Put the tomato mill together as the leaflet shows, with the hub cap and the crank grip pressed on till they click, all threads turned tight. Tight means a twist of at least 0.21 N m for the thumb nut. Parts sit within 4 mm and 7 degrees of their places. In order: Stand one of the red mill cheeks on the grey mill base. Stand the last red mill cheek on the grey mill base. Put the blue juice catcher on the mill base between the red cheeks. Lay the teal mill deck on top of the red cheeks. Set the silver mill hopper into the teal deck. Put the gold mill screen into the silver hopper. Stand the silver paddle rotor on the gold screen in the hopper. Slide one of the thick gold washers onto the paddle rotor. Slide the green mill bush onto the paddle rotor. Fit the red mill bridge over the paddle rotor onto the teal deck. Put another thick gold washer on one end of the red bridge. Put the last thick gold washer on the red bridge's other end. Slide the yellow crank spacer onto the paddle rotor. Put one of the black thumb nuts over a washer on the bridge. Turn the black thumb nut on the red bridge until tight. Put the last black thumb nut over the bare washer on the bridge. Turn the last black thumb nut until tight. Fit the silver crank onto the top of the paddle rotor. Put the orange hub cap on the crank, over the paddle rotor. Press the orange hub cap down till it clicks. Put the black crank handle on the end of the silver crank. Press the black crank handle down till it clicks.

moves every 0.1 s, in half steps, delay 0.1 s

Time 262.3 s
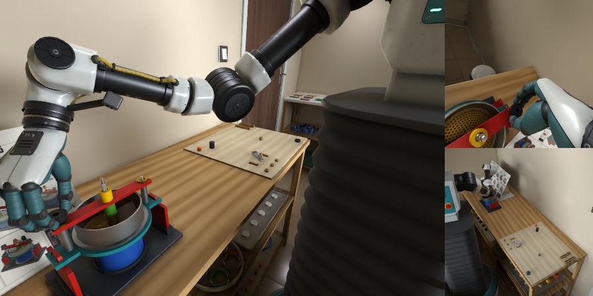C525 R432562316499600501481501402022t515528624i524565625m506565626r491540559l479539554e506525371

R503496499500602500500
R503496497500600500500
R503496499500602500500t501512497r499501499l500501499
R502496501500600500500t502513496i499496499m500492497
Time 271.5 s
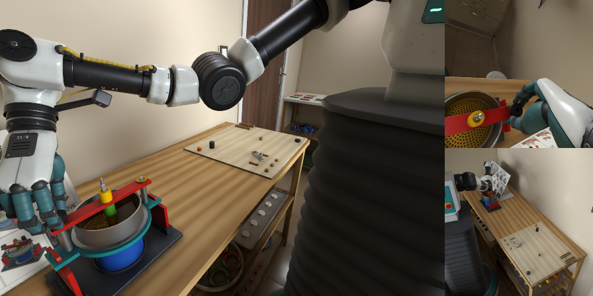C525 R432562316499600500531500405024t516526625i524565626m506565626r490540566l478539560e497513362

R504496502t500508498i499498498m500498498l501500499
Rt500515497i499496498m500497498r500500497l501500497
Rt500518496i499494498m500494498
R503494499500504500500t500516496i499493498m500493497r500500497l501500497
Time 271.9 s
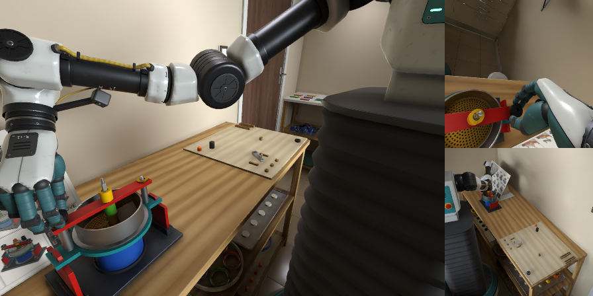C525 R432562316499600500532500405022t516528624i524565626m506565626r490540564l479539557e497512362

R503494499500510500500t500514496i499492498r500500497l501500497
R503496499500528500500r500500497
R504496500500554500500r500500497l500500498
R504496502500576500500r500500497l500500498
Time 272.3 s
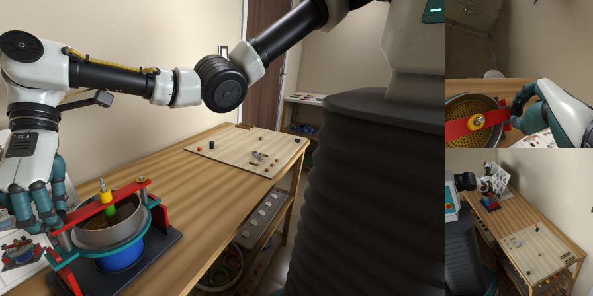C525 R432562316500600501505501400021t514528624i524564625m507566625r491540560l479539554e500518366

R504496502499590502500
R503496499499598502500t503514496r500501498l500501498
R503496497500600500500
R503496499500602500500
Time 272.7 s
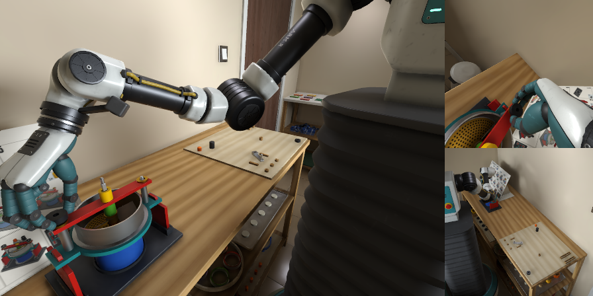C525 R432562316500600501447501415022t515528624i525564626m507566625r491540558l479540552e513530372

R503496499500600500500i498493498r499501499l500501499
R502496501502600501500
R502496501502602501500
R502494501502602501500r500501499l500501499
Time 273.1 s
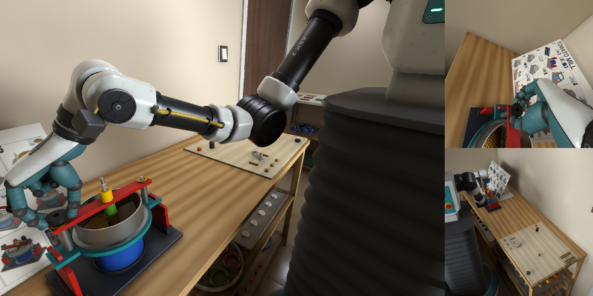C525 R432562316501600500404501471022t515528624i524564626m507565625r490541557l478541551e522535361

R503496499502600501500
R502496501502602501500
R502494501502602501500
R502494501502600501500
